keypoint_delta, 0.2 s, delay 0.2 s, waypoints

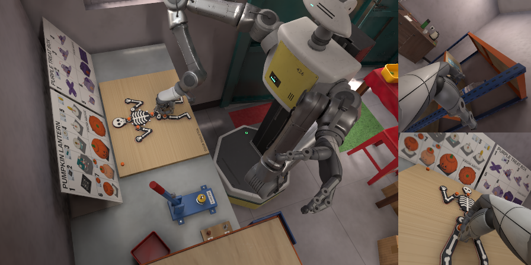R -49 1060 750, -3 99 -11, -100 -4 -8, 0, tips 18 43 123, 19 57 124, 7 47 80, -11 43 71. L 267 533 223, -92 3 -39, -39 -8 92, 104, tips 9 10 133, 25 -112 135, 7 -113 135, -11 -113 131. Base. Camera 1108, 9 85 52, 99 -11 0

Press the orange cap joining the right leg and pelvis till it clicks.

R501515500499501499499501499t501505498i501495497m500500495r500501495 L500500500500500500500500500 B500500500
